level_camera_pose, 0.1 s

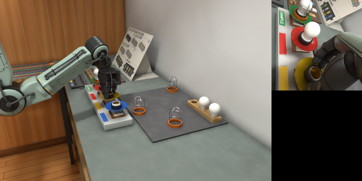R -134 421 970, 1 100 0, 25 0 97, 47, tips 19 23 149, 31 90 150, 9 89 150, -13 48 79. Base. Camera 512, -1 39 92, 100 3 0
R467605493501600500525500597047t500500500i500500500m500500500r500500500 B500500500

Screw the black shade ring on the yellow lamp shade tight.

R467605493500600500496500600038t500505500i500496500m500494500
